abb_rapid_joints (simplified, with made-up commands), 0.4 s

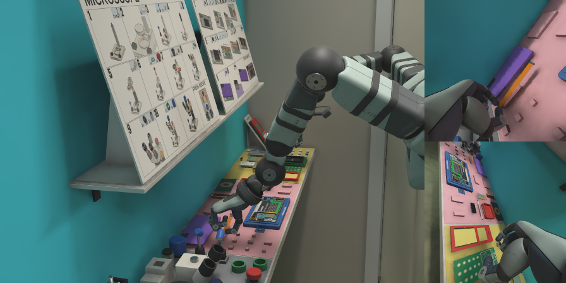R joints 140 71 37 114 42 -9 -82, 473 -300 86, 0 1 -100, 81 58 0, 22, tips 14 16 90, 13 63 92, 5 37 62, -8 34 56. L joints 128 14 22 112 33 26 -2, 549 212 25, 10 13 -99, -99 -9 -11, 0, tips 14 -30 90, 16 -47 92, 5 -37 54, -8 -35 49. Torso joints 669. Base. Camera 210 1266 591, 31 -91 -28, -95 -31 -5
T_ROB_R: MoveAbsJ [139.7,71.0,37.4,113.7,42.3,-8.6,-82.2], v10, fine, tool0;
T_ROB_R: g_MoveTo 21.7;
T_ROB_R: Set_thumb [13.6,15.6,90.5];
T_ROB_R: Set_index [13.4,63.2,91.8];
T_ROB_R: Set_middle [5.2,36.5,62.3];
T_ROB_R: Set_ring [-8.1,34.0,55.7];
T_ROB_L: MoveAbsJ [128.2,14.3,21.8,112.0,32.9,26.2,-1.8], v10, fine, tool0;
T_ROB_L: g_MoveTo 0.0;
T_ROB_L: Set_thumb [14.4,-29.6,90.4];
T_ROB_L: Set_index [15.9,-46.8,91.8];
T_ROB_L: Set_middle [5.4,-37.5,54.0];
T_ROB_L: Set_ring [-8.1,-34.6,48.8];
Set_torso [669.2];
Set_base [0.0,0.0,0.0];

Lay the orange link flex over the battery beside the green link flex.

T_ROB_R: MoveAbsJ [139.6,71.0,37.4,113.7,42.3,-8.6,-82.2], v10, fine, tool0;
T_ROB_R: g_MoveTo 21.4;
T_ROB_R: Set_thumb [13.5,15.4,90.5];
T_ROB_R: Set_index [13.9,62.4,91.7];
T_ROB_R: Set_middle [5.1,36.5,62.5];
T_ROB_R: Set_ring [-8.1,34.0,55.8];
T_ROB_L: MoveAbsJ [129.8,1.7,31.9,115.6,45.2,21.9,16.1], v300, fine, tool0;
T_ROB_L: Set_thumb [15.3,-34.3,88.6];
T_ROB_L: Set_index [16.5,-42.7,89.7];
T_ROB_L: Set_middle [5.4,-37.6,54.0];
T_ROB_L: Set_ring [-9.1,-35.6,47.8];
Set_base [0.0,-0.2,0.0];
